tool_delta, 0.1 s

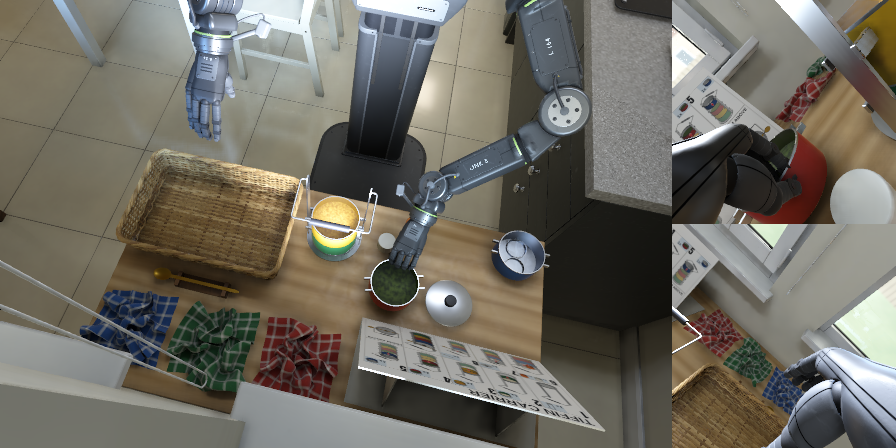R -178 672 528, 0 100 0, -22 0 -98, 81, tips 13 -10 103, 18 89 104, 3 90 105, -11 90 102, -24 88 86. L 190 1021 378, -10 94 -32, 49 33 81, 0, tips 17 -37 103, 19 -48 104, 4 -42 105, -10 -43 101, -23 -48 92. Base. Camera 1069, 4 91 42, 100 -4 0

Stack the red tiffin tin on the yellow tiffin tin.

R500500500500500500500 L499497487500500500500t500468478i497518491m501513492r500502499l500501500 B500500500
